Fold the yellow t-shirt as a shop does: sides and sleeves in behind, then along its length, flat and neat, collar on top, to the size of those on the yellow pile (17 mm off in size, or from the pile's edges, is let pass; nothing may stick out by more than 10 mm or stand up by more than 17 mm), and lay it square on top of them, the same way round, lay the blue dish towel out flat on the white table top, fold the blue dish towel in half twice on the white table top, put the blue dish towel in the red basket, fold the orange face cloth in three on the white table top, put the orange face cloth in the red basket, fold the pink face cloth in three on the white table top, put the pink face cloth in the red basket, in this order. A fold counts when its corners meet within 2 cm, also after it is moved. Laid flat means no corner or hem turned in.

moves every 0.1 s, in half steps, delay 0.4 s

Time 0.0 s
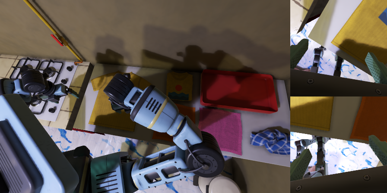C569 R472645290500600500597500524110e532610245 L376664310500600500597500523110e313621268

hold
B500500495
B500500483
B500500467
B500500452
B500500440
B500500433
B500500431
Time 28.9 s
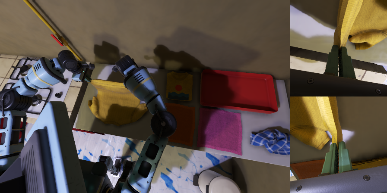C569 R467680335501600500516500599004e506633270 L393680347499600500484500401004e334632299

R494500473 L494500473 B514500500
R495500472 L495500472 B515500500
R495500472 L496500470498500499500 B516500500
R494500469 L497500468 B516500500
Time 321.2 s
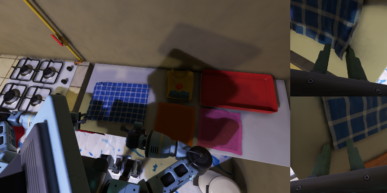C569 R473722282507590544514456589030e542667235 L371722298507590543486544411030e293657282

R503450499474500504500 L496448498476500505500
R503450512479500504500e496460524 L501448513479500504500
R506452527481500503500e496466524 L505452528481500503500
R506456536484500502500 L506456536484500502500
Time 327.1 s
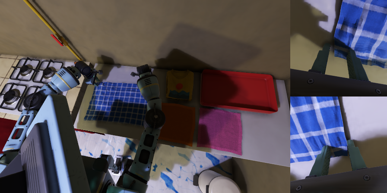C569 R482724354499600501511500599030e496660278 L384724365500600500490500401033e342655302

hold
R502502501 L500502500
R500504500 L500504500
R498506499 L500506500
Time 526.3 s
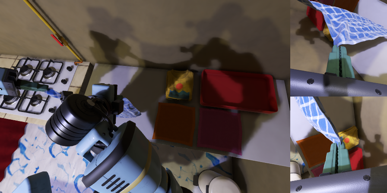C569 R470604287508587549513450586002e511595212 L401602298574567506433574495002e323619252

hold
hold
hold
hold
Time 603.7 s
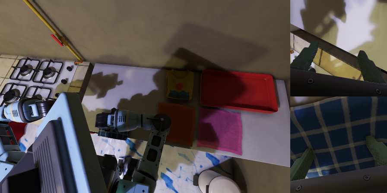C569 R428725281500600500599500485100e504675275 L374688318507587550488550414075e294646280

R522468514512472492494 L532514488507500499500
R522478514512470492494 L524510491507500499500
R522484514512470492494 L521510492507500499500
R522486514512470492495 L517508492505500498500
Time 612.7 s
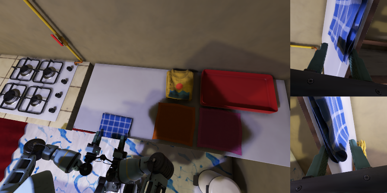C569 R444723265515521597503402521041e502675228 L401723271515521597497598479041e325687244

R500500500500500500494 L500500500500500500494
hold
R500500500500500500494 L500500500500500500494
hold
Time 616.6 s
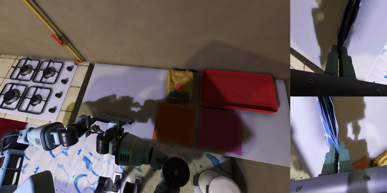C569 R447693283508586551513448585005e515645228 L404693289508586551487552415005e323658255

R502440505491500500500e491450500 L500440504490500502500
R501438503494500499500e492452499 L499440502495500502500
R501438503496502500500 L499440502495500502500
R501438503497502501500 L501436503e506450501
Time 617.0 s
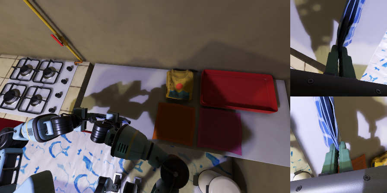C569 R448681285506592539513461591005e513639229 L404681292506592539486540409005e327651257

R502444501496500500500 L501442503e507444499
R500454500 L499452502e503452497
R500466500 L498468499498500499500e503464497
R500486500 L498486499
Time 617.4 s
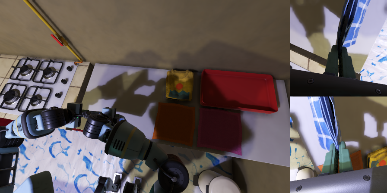C569 R448668286505593535514464592005e511629229 L404668293505594535485535407005e330642258

hold
hold
hold
hold
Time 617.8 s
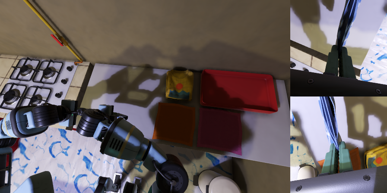C569 R448659286505594534514466593005e509625229 L404659293505594534486534407005e330632258

hold
hold
hold
hold
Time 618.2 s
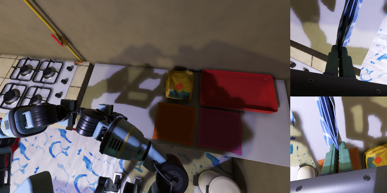C569 R448658286505594534514466593005e509624229 L404658293506594534486534407005e330632258

hold
hold
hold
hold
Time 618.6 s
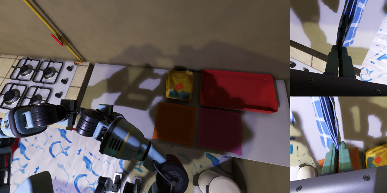C569 R448658286505594534514466593005e509624229 L404658293506594534486534407005e330632258

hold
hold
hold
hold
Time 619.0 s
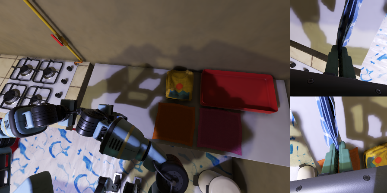C569 R448658286505594534514466593005e509624229 L404659293506594534486534407005e330632258

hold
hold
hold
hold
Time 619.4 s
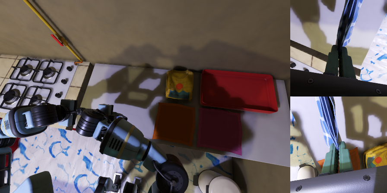C569 R448658286505594534514466593005e509624229 L404659293506594534486534407005e330632258

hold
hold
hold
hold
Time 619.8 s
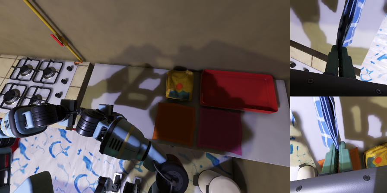C569 R448658286505594534514466593005e509624229 L404658293506594534486534407005e330632258

B501498500
B503494500
B505490500
B507486500
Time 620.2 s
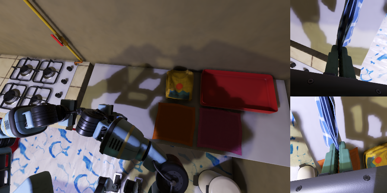C569 R448658286505594534514466593005e509624229 L404658293506594534486534407005e330632258

B509482500
B511478500
B513475501
B514472501
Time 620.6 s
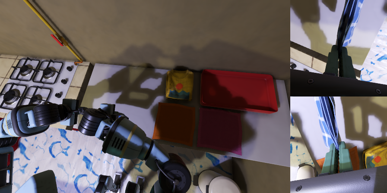C569 R451658287505594534514466593005e511624230 L407658294506594534486534407005e333632258

B515469500
B517467500
B518465500
B518464500
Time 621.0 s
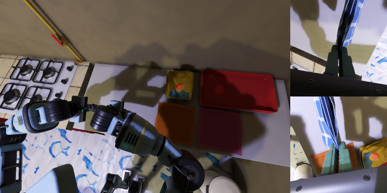C569 R459658290505594534514466593005e521624233 L416658296506594534486534407005e342632261

B518462500
B519462501
R501500498 B519462501
B519462500
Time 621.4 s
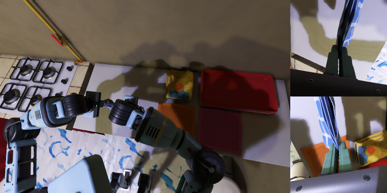C569 R477658296505594534514466593005e536624238 L433659302506594534486534407005e357632266

B519462500
B518463501
B517465501
B516468500
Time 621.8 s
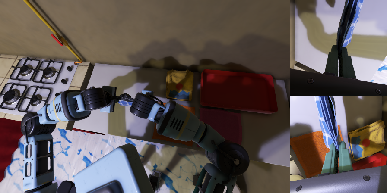C569 R492658300505594534514466593005e553624244 L448658307506594534486534407005e374632271

B515470500
B514473500
B512476500
B510479500
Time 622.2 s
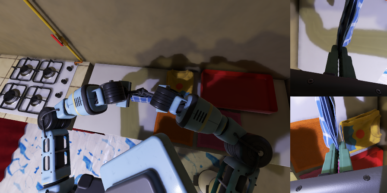C569 R509659306505594534514466593005e570624249 L465659312505594534486534407005e391632277

B509483501
B507487500
B505491500
B502495500
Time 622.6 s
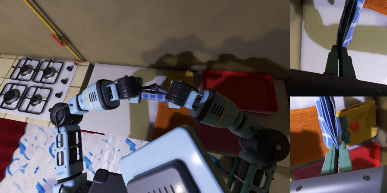C569 R522659310505594534514466593005e583624253 L478659316505594534486534407005e404632281

hold
hold
B501499500
B502497500
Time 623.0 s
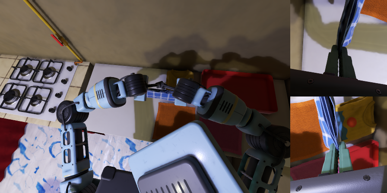C569 R528659312505594534514466593005e590624255 L485659318505594534486534407005e410632283

B502496500
B502496500
B502495500
B503494500
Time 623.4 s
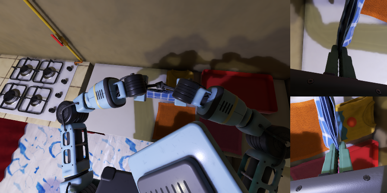C569 R528658312505594534513466593005e590624255 L485658318506594534486534407005e411632283

B503494500
B503493500
B504492500
B504492500
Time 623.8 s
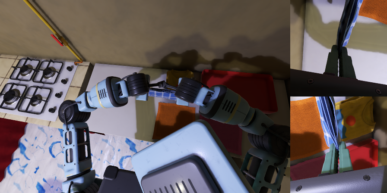C569 R530658312505594534513466593005e592624256 L487658319506594534486534407005e413632283

B504492500
B504491500
B505491500
B505491500
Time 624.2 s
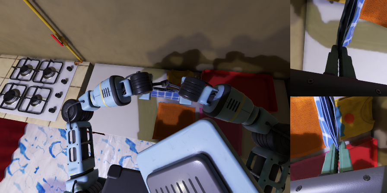C569 R534658313505594534514466593005e595624257 L490658320506594534486534407005e416632284

B505491500
B505490501
B505490501
B505490500
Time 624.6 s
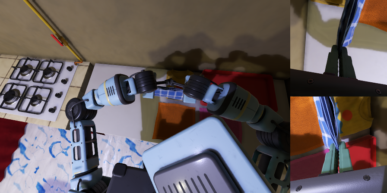C569 R538658315505594534514466593005e599624258 L494658321505594534486534407005e420632286

B505490500
B504491500
B504491500
B504491500
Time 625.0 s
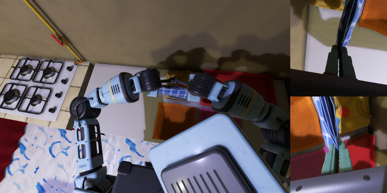C569 R542658316505594534513466593005e603624260 L499658323505594534486534407005e424632287

B504492500
B504492500
B504493500
B504493500
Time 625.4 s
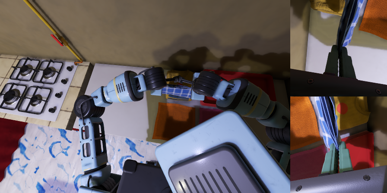C569 R546658318505594534513466593005e608624261 L503658324505594534486534407005e429632288

B503494500
B503494500
B502495500
B502496500
